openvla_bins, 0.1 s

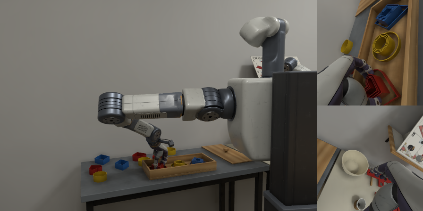R 657 -26 1367, 3 99 11, -6 -11 99, 96, tips 15 -12 123, 21 106 124, 4 106 125, -13 107 122, -28 104 102. L 3 307 1236, -15 97 21, -52 10 -85, 49, tips 15 -14 124, 24 -79 126, 6 -77 125, -10 -42 56, -22 -42 51. Base. Camera 1281, -3 -99 -11

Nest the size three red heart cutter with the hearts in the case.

128 128 128 128 128 128 255 128 128 128 128 128 128 128 128 128 128 128 128 128 128 128 128 128 128 128 128 128 90 128 130 128 128 127 129 128 128 128 128 128 128 128 128 128 128 128 128
